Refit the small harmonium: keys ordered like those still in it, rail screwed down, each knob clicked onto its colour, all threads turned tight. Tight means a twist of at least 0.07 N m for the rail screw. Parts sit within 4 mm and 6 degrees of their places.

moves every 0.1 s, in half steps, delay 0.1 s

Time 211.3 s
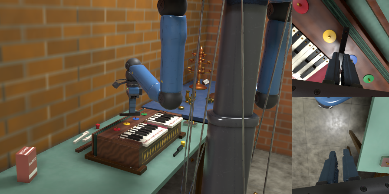C516 R616627657500600500402500521015e632589581 L489627632500600500485500599010e529589566

L554500502501536499500
L554498502501536499500
L557500499500536500500
L558500498500536500500
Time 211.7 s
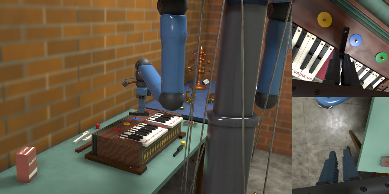C516 R616627656500600500402500521015e632589581 L501627633499600500513500599010e530589561

L558500495499534499500
L555502492499532499500
L544506495501526499500
L531512497501518499500
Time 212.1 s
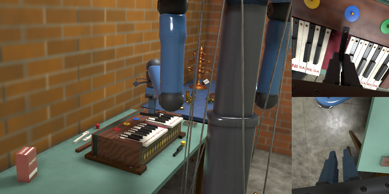C516 R616627656500600500402500521015e632589581 L514628632499600500539501592010e528588556

L517514497500510500500
L506514497500504500500
L500508500
hold
